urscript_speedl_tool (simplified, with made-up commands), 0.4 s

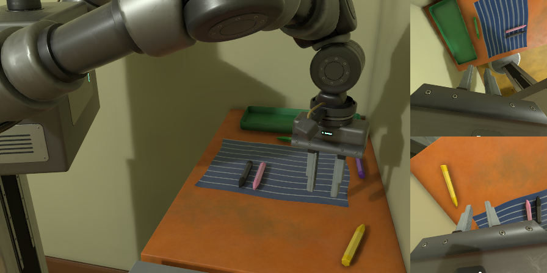R 194 351 590, -1 100 0, -89 -1 46, 29. L 145 98 966, 0 100 0, -74 0 -67, 26. Base. Camera 1283, -1 40 92, 100 2 0

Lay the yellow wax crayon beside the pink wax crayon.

right: speedl(in_tool([0.082, -0.132, -0.004, 0.00, 0.00, 0.18]), a=5)
right: rq_move(188)
left: speedl(in_tool([0.000, 0.000, 0.000, 0.00, 0.00, 0.00]), a=5)
left: rq_move(196)
set_base([0.000, 0.000, 0.000])
